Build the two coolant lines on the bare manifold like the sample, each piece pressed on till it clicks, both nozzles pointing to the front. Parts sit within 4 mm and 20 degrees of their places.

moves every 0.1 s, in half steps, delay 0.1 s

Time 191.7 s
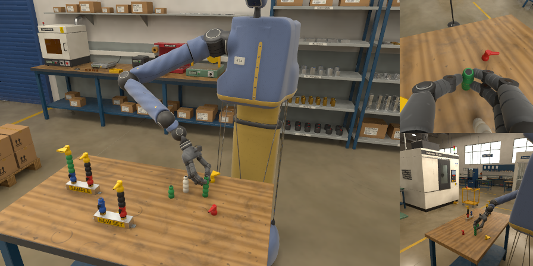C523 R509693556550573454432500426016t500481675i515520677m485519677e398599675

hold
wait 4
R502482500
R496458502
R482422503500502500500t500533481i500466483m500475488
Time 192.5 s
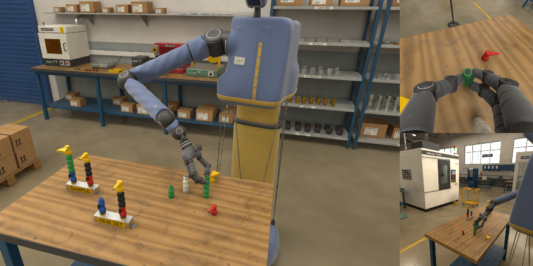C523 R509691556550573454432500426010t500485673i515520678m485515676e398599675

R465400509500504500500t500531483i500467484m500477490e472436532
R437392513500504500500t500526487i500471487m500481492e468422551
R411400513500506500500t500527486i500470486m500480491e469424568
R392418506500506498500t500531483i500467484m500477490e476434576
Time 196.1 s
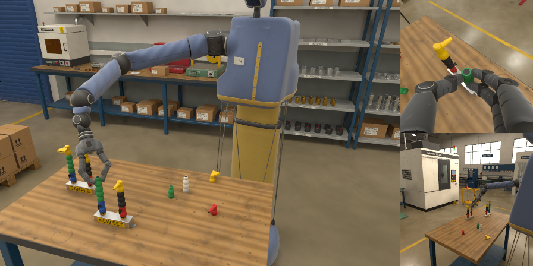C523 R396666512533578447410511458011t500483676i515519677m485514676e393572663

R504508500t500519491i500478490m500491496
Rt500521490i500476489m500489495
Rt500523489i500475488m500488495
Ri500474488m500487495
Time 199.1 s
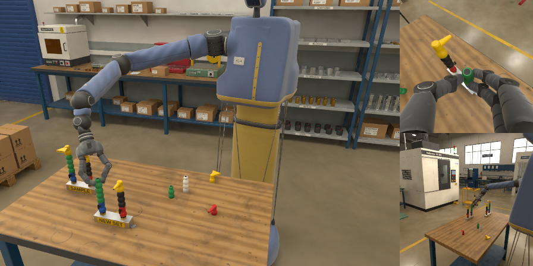C523 R396667512533578447410510459012t500483674i515521677m485514676e393573663

Rt500496500i500503500m500504500
Rt500486501i500511500m500516501
Rt500487502i500512500m500520502
Ri500507501m500518502
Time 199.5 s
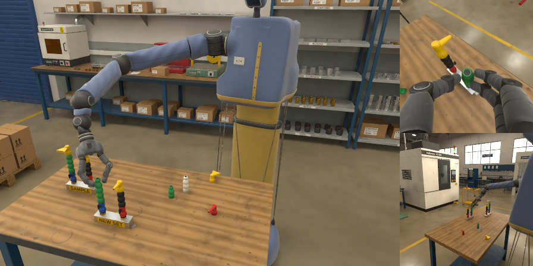C523 R396667512533578447410510459029t500474675i515528678m485523677e393573662

Ri500501500m500506501
Rm500499500
Rt500499500i500499500m500497500
hold
R502496502
R502496504
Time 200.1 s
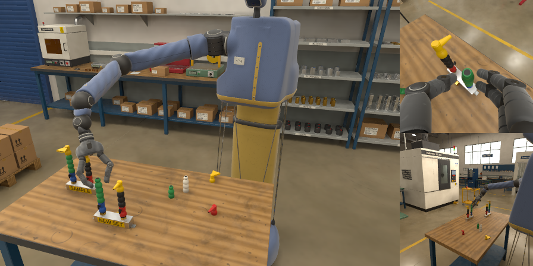C523 R396667512533578447410510458042t500467676i515532678m485532678e393573662

hold
hold
hold
R502476506t500491500i500509500m500509500
R503452512500498500500t500486500i500514500m500514500
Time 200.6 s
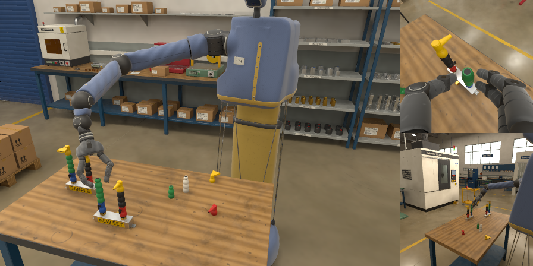C523 R396667512533578447410510458042t500467676i515532678m485532678e393573663

R512424527502494500500
R531410546504488502500t500493500i500507500e486454527
R563416562506478506500e486448529
R588442572509470509500e490458521
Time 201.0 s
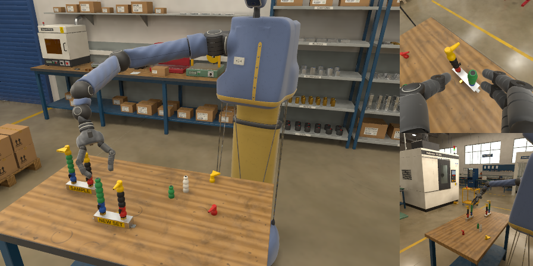C523 R398654517535579449411510455068t500454676i515545678m485545678e391567668

R608472572511462509500e494470504
R616496572513458511500e500478494
R619516569513454513500e503486480
R619524567513452515500e506490467
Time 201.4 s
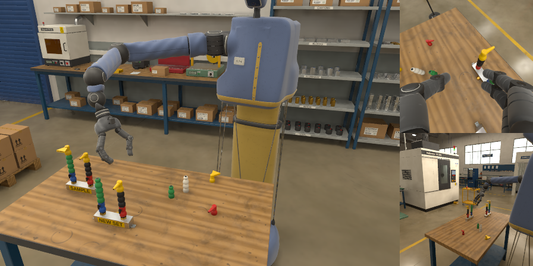C523 R419648533539584463424507436070t500453676i515545678m485545678e389559673

R619532565511450515500e507492457
R621536563511448517500
R619540563509448517500
R621544563507446519500
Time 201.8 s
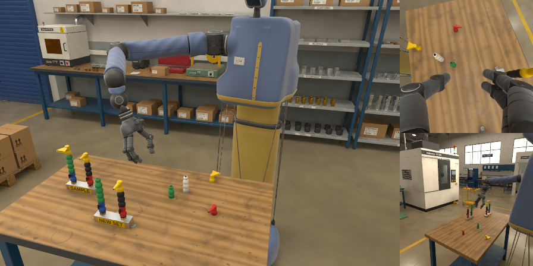C523 R442654547538591482449505414070t500453676i515545678m485545678e390557667

R619548561506446522500e519504434
R619550559504448522500e523506428
R619552557501448520500e526508424
R619554559501448520500e532490413
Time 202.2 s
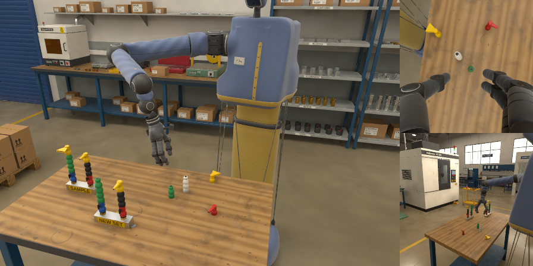C523 R466664559527596498484502401070t500453676i515545678m485545678e394558654

R617556559499450518500e537494409
R613556558497454518500e542514413
R613560560495456516500e548536414
R610560556495458514500e554540412
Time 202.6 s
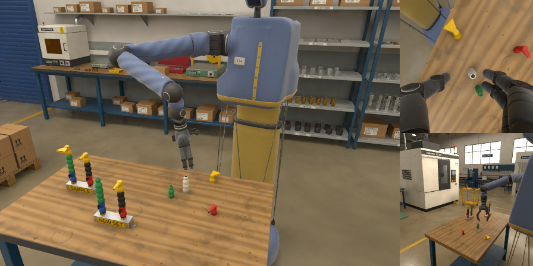C523 R490677572514599504519501402070t500453676i515545678m485545678e402559635

R606560554495462512500e563528405
R596556547495468510500e569514405
R577548538495476508500e559518425
R558542530496482506500
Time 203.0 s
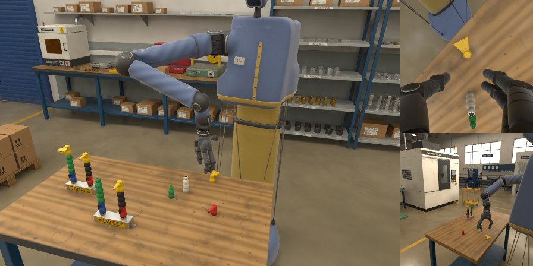C523 R511690583503600502545501411070t500453676i515545678m485545678e415564614

R536532521496488504500
R521522512498494502500
R511512507
hold
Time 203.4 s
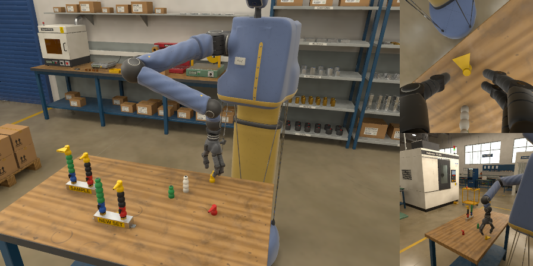C523 R519697587499600500554500416070t500453676i515545678m485545678e423570606

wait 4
R502498500
hold
hold
hold
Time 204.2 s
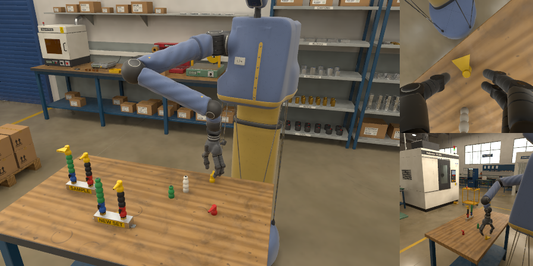C523 R519698587499600500554500416070t500453676i515545678m485545678e423571606

R502514504500498500500t500508500i500492500m500492500
R502530506t500512500i500488500m500488500
R503538508500498500500t500512500i500488500m500488500
R502538506t500512500i500488500m500488500
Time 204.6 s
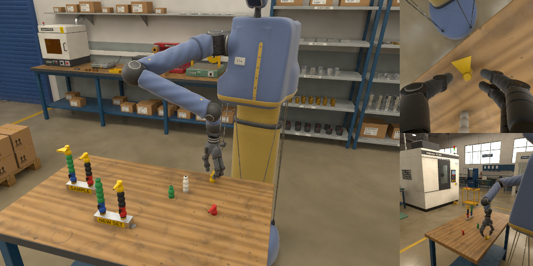C523 R520702588500600500554501416053t500462677i515537678m485537678e423573607

R502536504t500512500i500488500m500488500e501522508
R502530502t500512500i500488500m500488500
R502520500t500511500i500488500m500488500
R502512502t500510497i500492498m500493498
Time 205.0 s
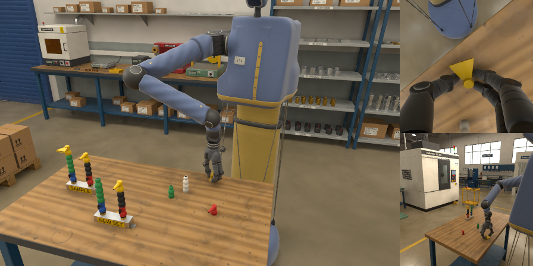C523 R519710589500600500555501416025t500476677i515523678m485523678e424578607

R502504502t500523490i500481493m500482493
Rt500534481i500473487m500474488
Rt500534481i500472487m500473488
Rt500534480i500471486m500473487
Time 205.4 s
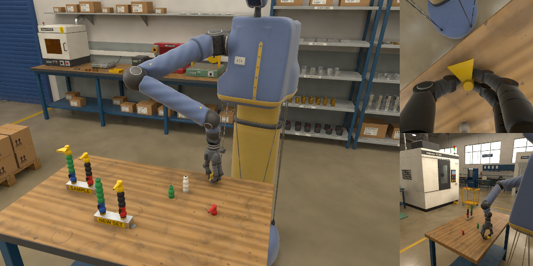C523 R519711589500600500555500416015t500482675i515519677m485519677e424580608

Rt500534480i500470486m500472487
R504500502t500535480
Ri500469485m500471486
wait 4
R498482498
R491460493500496500500
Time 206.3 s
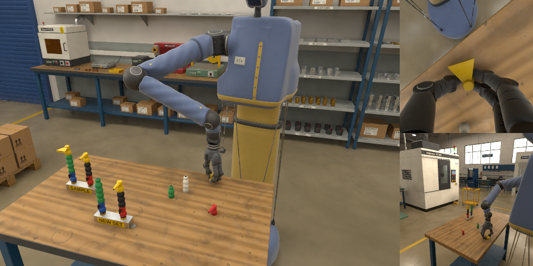C523 R519711589500600500555500416014t500482675i515519677m485519677e424580608

R474436478500484500500
R453422463500468502500e465424519
R432418451502450502500e460410527
R419422442502434502500e455408537
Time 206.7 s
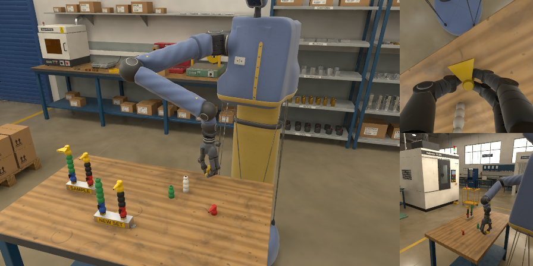C523 R512698583499600500568500426014t500482675i515519677m485519677e420570610

R417430436502426500500e459416541
R419440438502424500500e469426536
R421446442500422502500e472436532
R423450442500422502500e478442532
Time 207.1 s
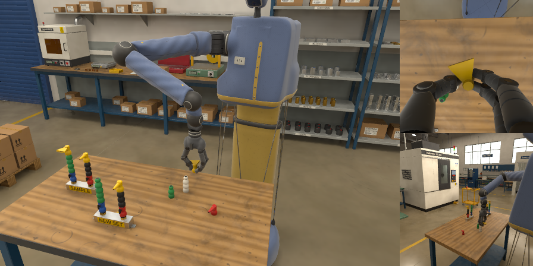C523 R494684570500600500596500471014t500482675i515519677m485519677e412552617

R426454445500422502500e482448527
R426456445500420502500e488452523
R426454443500418502500e493450517
R426464447502416502500e493458517
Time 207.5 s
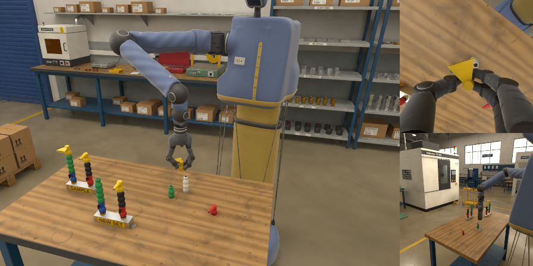C523 R478675558499600499596501528014t500482675i515519677m485519677e408539623

R426458443500418500500e495456514
R428460443500418500500e499460508
R428462445500418502500e504460502
R428464447500418502500e508462497
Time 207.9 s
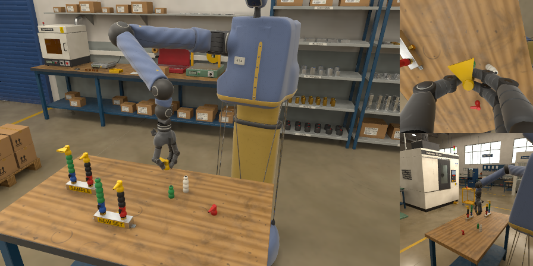C523 R461668546500600500564500577014t500482675i515519677m485519677e408530625

R426462445500418500500e510464495
R424462444500418500500e513462491
R419464442498418502500e519462485
R419464438498418502500
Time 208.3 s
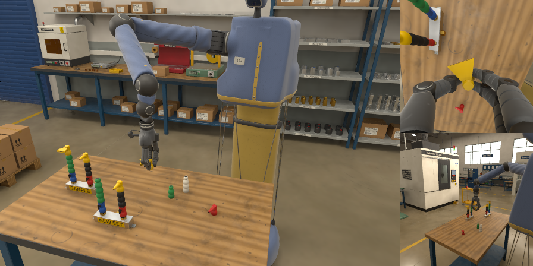C523 R445661535501600500510500600014t500482675i515519677m485519677e410521624

R415462436500418502500
R411462432500418500500
R411464432500424500500e527500462
R413468436500432502500e519530462
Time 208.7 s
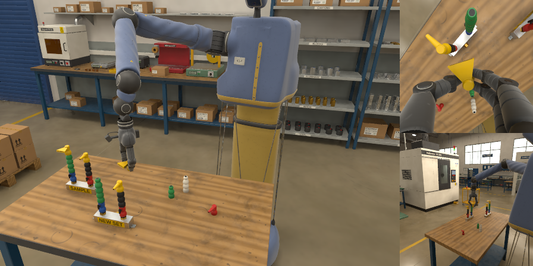C523 R426654521502600500453501588014t500482675i515519677m485519677e416514618

R426478445500446502500e512552467
R439486456500458502500e510556471
R458494471500472502500e512548471
R477500482498482502500e510534477
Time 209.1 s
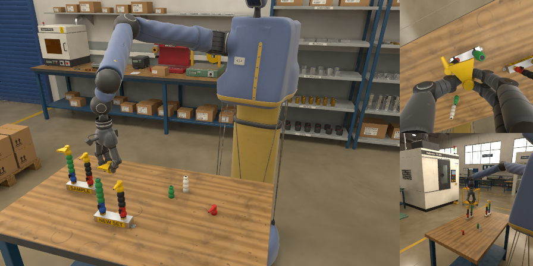C523 R410650509502600501424501565014t500482675i515519677m485519677e419521612

R491500493e507524483
R500498500
R502498504500500502500
hold
